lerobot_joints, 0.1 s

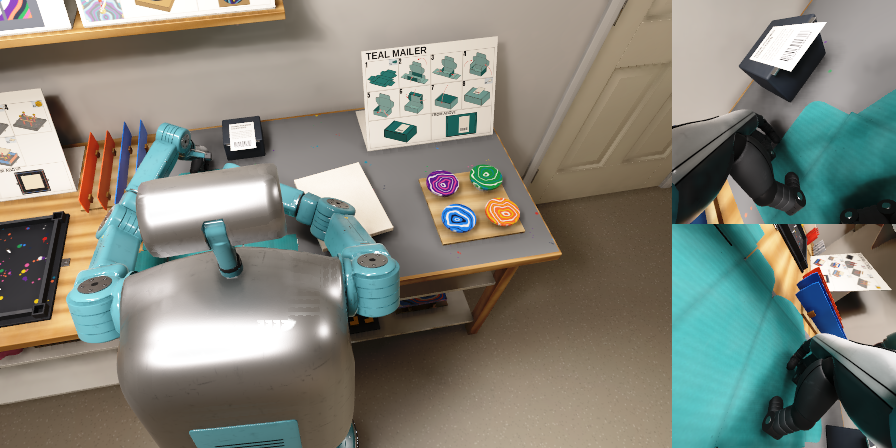R joints 69 -4 -70 68 39 -58 -10, 565 129 800, 30 -13 -94, 33 94 -3, 29, tips 16 16 107, 16 76 106, 6 43 74. L joints 71 14 -43 55 38 -78 15, 665 176 811, -25 4 -97, -95 16 26, 33, tips 16 -16 107, 15 -84 109, 6 -43 74. Torso joints 234. Base. Camera -303 -137 1887, 57 -5 -82, -10 -100 0
{"right_j1.pos": 68.9, "right_j2.pos": -4.4, "right_j3.pos": -70.2, "right_j4.pos": 68.0, "right_j5.pos": 38.6, "right_j6.pos": -58.4, "right_j7.pos": -9.9, "right_grip.pos": 30, "right_thumb_x.pos": 15.7, "right_thumb_y.pos": 15.5, "right_thumb_z.pos": 107.0, "right_index_x.pos": 16.3, "right_index_y.pos": 76.0, "right_index_z.pos": 106.2, "right_middle_x.pos": 6.1, "right_middle_y.pos": 43.4, "right_middle_z.pos": 74.4, "left_j1.pos": 70.8, "left_j2.pos": 14.2, "left_j3.pos": -43.1, "left_j4.pos": 55.0, "left_j5.pos": 38.1, "left_j6.pos": -78.1, "left_j7.pos": 14.7, "left_grip.pos": 34, "left_thumb_x.pos": 15.7, "left_thumb_y.pos": -15.6, "left_thumb_z.pos": 107.0, "left_index_x.pos": 14.9, "left_index_y.pos": -84.0, "left_index_z.pos": 109.2, "left_middle_x.pos": 5.8, "left_middle_y.pos": -43.2, "left_middle_z.pos": 73.8, "t1.pos": 233.5, "forward.pos": 0.0, "left.pos": 0.0, "turn_left.pos": 0.0}

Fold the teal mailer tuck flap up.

{"right_j1.pos": 68.5, "right_j2.pos": -5.0, "right_j3.pos": -70.9, "right_j4.pos": 66.2, "right_j5.pos": 38.6, "right_j6.pos": -58.4, "right_j7.pos": -10.3, "right_grip.pos": 36, "right_thumb_x.pos": 16.7, "right_thumb_y.pos": 15.5, "right_thumb_z.pos": 107.0, "right_index_x.pos": 14.3, "right_index_y.pos": 86.0, "right_index_z.pos": 112.2, "right_middle_x.pos": 6.1, "right_middle_y.pos": 43.5, "right_middle_z.pos": 74.7, "left_j1.pos": 71.0, "left_j2.pos": 14.5, "left_j3.pos": -42.9, "left_j4.pos": 56.0, "left_j5.pos": 38.5, "left_j6.pos": -79.5, "left_j7.pos": 14.9, "left_grip.pos": 19, "left_thumb_x.pos": 15.7, "left_thumb_y.pos": -15.2, "left_thumb_z.pos": 107.3, "left_index_x.pos": 15.9, "left_index_y.pos": -74.0, "left_index_z.pos": 107.2, "left_middle_x.pos": 5.8, "left_middle_y.pos": -43.2, "left_middle_z.pos": 73.7, "t1.pos": 232.9, "forward.pos": -0.2, "left.pos": 0.0, "turn_left.pos": 0.0}
